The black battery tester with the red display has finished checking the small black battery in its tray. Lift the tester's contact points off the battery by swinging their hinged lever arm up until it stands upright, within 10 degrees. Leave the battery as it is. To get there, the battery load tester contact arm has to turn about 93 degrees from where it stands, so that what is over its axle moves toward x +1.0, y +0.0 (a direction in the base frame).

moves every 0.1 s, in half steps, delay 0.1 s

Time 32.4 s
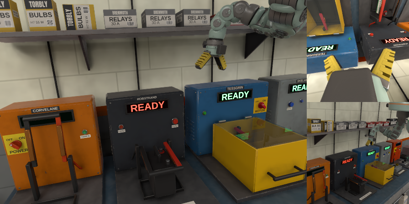C514 R566518457485599507407489465087e607474433

hold
R496504495501502502500
R491508486499508504500
R482518472499516509500e503524482
R472526461498524513500
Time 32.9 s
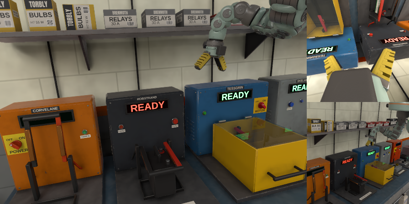C514 R564519455484598508406487469087e607475433

R463532451499530517500
R461534445500534519500
R460538442499534521500
R460538444497534522500
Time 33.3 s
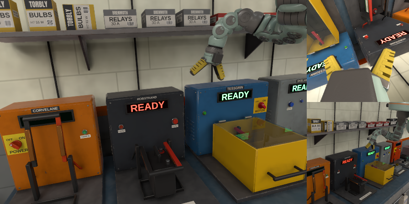C514 R557526445474596512404475490087e608482426

R459536444499534521500
R460536444498534520500
R458536442498534520500
R458538442498534520500
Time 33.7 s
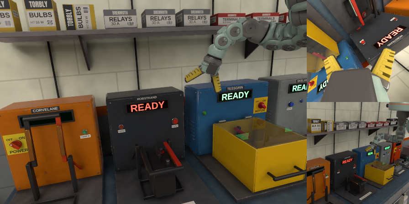C514 R548534433464591519409461514087e607489416

R460538442499534521500
R460536444499534521500
R460536442499534521500
R460536442498536520500
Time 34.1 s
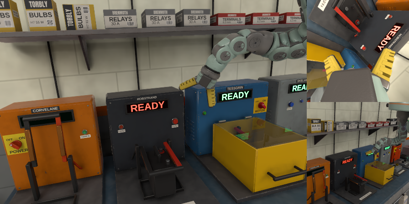C514 R539541421456585528422449535087e603498406

R460536444498536520500
R460536444498534520500
R462536441498534520500
R462536441500534519500
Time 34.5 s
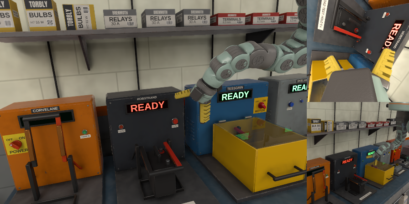C514 R531550409453580538441439553087e597507394

R460534442500534519500
R460534442500534519500
R462534443500534519500
R463532445500532519500
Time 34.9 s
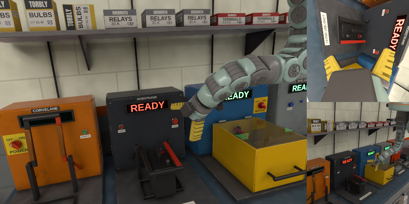C514 R523557397453573550465433565087e588513378

R468524454499526515500
R477516468497518511500
R489508485498510507500
hold
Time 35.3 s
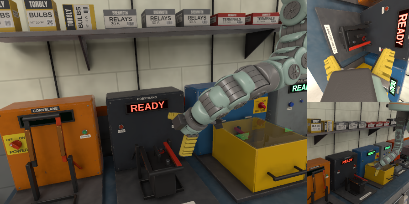C514 R517562388455569557483431570087e579514367

hold
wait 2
R500502500
R500510500e499508498
R500524500e499524498
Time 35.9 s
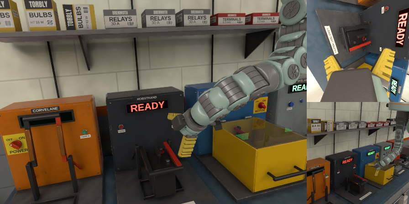C514 R517563388455569557484431570087e578514366

R501538502e500538500
R500548500e498544501
R500552500e496544499
R500548500e497542499
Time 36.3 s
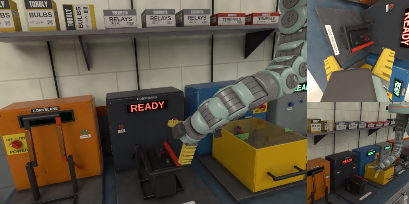C514 R516570388455569557484431570087e578520366

R502542499e500542500
R502538499e500542500
R500540500e500542500
R500540500e500542500
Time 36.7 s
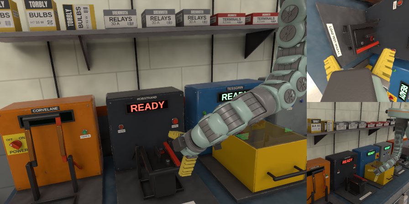C514 R517580388455569557484431570087e578529366

R500542500e500542500
R500538500e500542500
R500528500e502540499
hold
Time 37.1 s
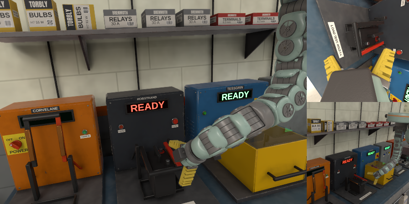C514 R516588388455569557484431570087e578538366

R500502500
hold
hold
hold
